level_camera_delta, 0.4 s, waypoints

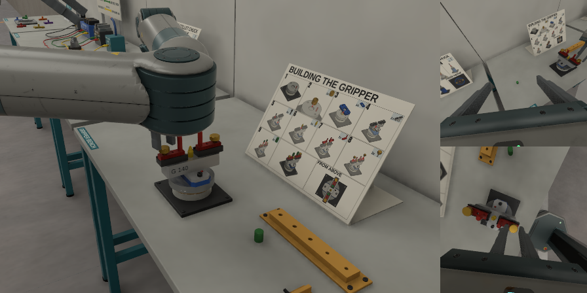R -130 389 834, 0 100 0, -72 0 -69, 29. L -418 159 1228, 74 66 14, 15 4 -99, 128. Base. Camera 1353, 0 43 90, 100 0 0

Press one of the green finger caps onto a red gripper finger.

R561442448484487483537 L500500500500500500500 B500500500
